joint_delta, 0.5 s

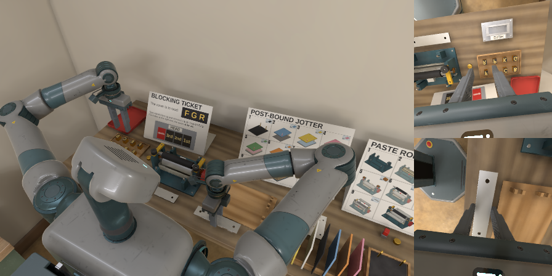R joints 98 22 -109 135 -97 73 24, 387 -61 49, 0 0 -100, 100 -1 0, 40. L joints 96 71 -81 110 -83 103 -138, 514 449 208, 0 0 -100, -2 100 0, 46. Torso joints 670. Base. Camera -123 -306 992, 64 35 -68, 46 -89 -2

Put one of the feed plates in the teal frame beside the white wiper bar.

R579417590314677543368492 L508500492499502499499500 T498 B500500500
